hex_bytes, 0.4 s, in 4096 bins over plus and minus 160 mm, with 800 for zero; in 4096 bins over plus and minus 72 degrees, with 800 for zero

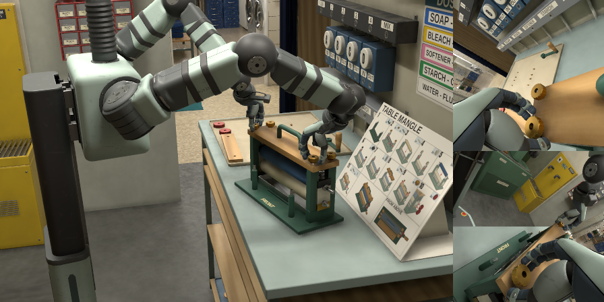R 207 544 1281, 0 100 1, -61 -1 79, 36, tips 13 15 104, 20 64 105, 5 64 105, -8 33 55. L 69 545 1546, 0 100 4, -38 4 -92, 36, tips 12 -15 104, 20 -63 105, 6 -63 105, -8 -34 55. Base. Camera 1605, -1 38 93, 100 3 0

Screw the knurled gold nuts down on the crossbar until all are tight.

800800800800800800BC28018468018007A88008007A7800800800800800800800800800800B837FE7AE7F680084C800800849804800800800800800800
